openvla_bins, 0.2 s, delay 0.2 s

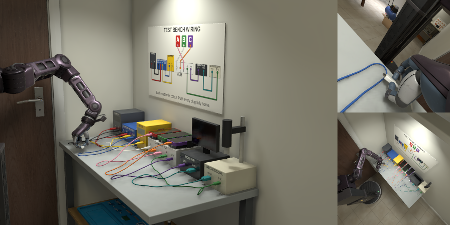R -404 165 1795, 6 99 13, -71 13 -69, 1, tips 16 30 89, 15 49 92, 5 38 53, -8 36 47, -18 35 43. Base. Camera 523, 0 -98 -19

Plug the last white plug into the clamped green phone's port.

133 116 120 128 118 126 0 128 128 128 128 127 127 128 128 128 127 129 127 128 128 128 128 128 128
